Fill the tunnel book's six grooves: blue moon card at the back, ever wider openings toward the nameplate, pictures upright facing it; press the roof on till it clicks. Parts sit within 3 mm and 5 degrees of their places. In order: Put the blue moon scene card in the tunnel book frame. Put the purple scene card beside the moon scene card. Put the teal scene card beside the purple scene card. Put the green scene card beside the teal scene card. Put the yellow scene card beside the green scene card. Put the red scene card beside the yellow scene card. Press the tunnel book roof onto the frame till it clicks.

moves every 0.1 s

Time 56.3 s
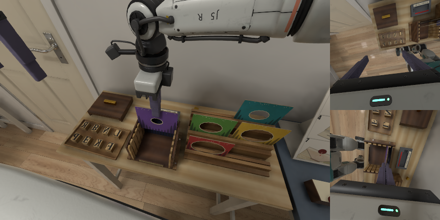C550 R490591318500600500521500598001e553509279 L408551318500600500596500472128e368510260

R500535500
R500531500
R500525500
R500517500
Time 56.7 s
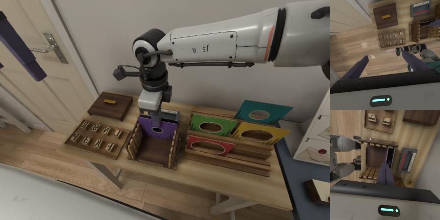C550 R490604318500600500521500598001e552516281 L408551318500600500596500472128e368510260

R500511500500500500513
hold
R500501501
hold
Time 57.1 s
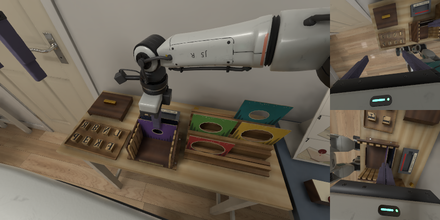C550 R490606318500600500521500598009e552518282 L408551318500600500596500472128e368510260

hold
hold
hold
hold
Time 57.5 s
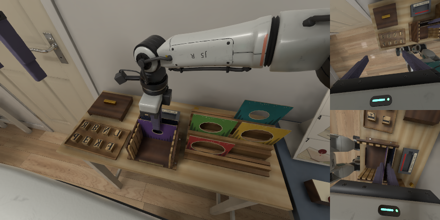C550 R490606318500600500521500598014e552518282 L408551318500600500596500472128e368510260

R500492500
R501483500
R503473500
R507466500e506479493
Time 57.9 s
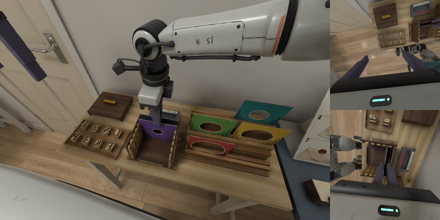C550 R491597318500600500521500598014e553514281 L408551318500600500596500472128e368510260

R519466501e517478491
R533470501500500500503
R542475501500500500500
R546479502500500499506
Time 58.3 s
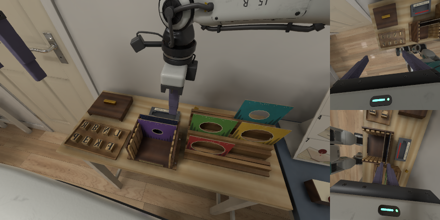C550 R506584319500600501521499598019e565506277 L408551318500600500596500472128e368510260

R547483502
R548485502500500500503
R549488502
R550490502500500499503
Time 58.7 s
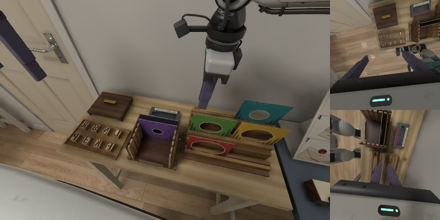C550 R527578320499600502521499598026e582503270 L408551318500600500596500472128e368510260

R550491502e529497483
R549492503500500499504e528498482
R550494502e527502483
R550496502e526504483
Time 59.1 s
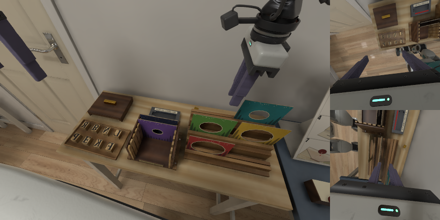C550 R550575321500600502521498598030e595503262 L408551318500600500596500472128e368510260

R550498503e524505483
R550500502e521506484
R546503502
R540504502
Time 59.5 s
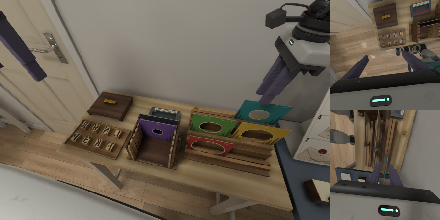C550 R571575322500600502521498598030e605506255 L408551318500600500596500472128e368510260

R528504501
R517504501
R508502501
hold
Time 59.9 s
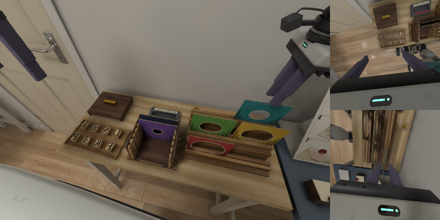C550 R578577323500600502521498598030e608508253 L408551318500600500596500472128e368510260

hold
R499500500
hold
hold
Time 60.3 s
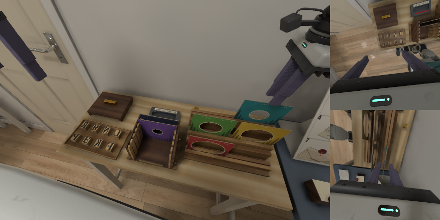C550 R577577323500600502521498598030e608508253 L408551318500600500596500472128e368510260

R500505500
R499512500
R500517500
R500519500501501500500
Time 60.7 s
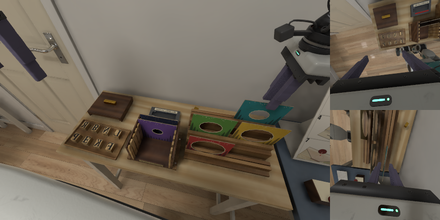C550 R577582323501600502521498598030e609510254 L408551318500600500596500472128e368510260

R500515500
R500509500500500500500
R500504500
hold
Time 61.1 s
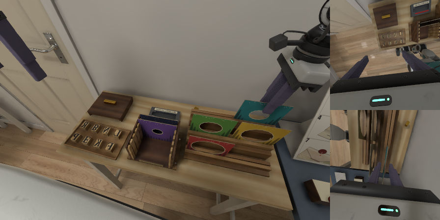C550 R577586323501600502522498598030e610512254 L408551318500600500596500472128e368510260

R500500500500500500470
hold
hold
hold
hold
